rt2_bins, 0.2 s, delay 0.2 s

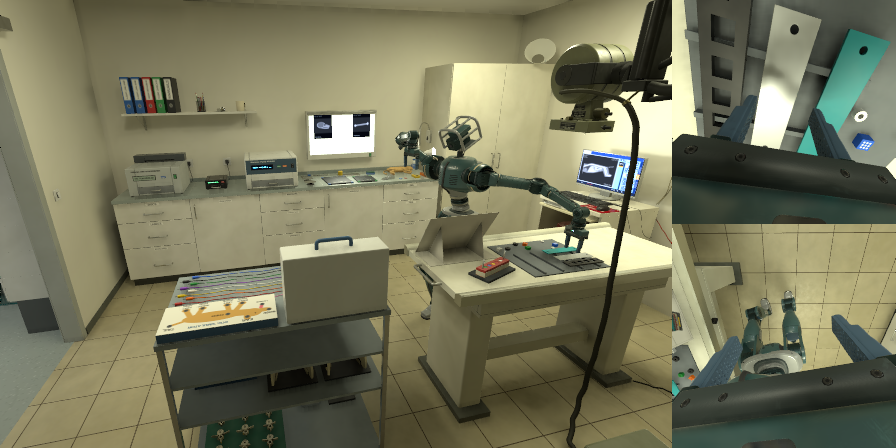R 319 -149 429, 0 0 -100, 0 -100 0, 110. L -130 744 70, 1 -1 -100, -22 -98 1, 65. Base. Camera 1842 1770 876, -42 -84 -34, -89 45 -1

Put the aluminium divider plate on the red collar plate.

0 128 128 128 128 128 128 0 124 130 128 128 128 128 105 128 128 128
